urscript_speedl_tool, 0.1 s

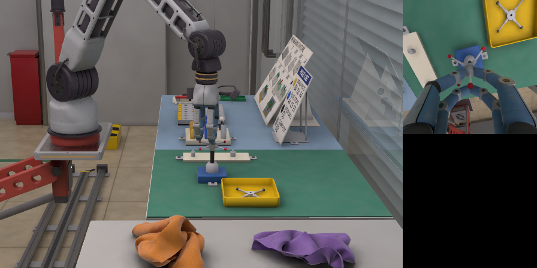R 17 532 1752, 0 100 -1, -18 -1 -98, 9, tips 19 -12 146, 18 13 146, -18 6 144, -18 -6 143. Camera 1534, 0 29 96, 100 -1 0

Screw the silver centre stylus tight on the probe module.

speedl(in_tool([0.007, -0.042, 0.000, 0.00, 0.01, 2.24]), a=5)
rq_move(255)
set_thumb([0.000, 0.000, 0.000])
set_index([0.000, 0.000, 0.000])
set_middle([0.000, 0.000, 0.000])
set_ring([0.000, 0.000, 0.000])
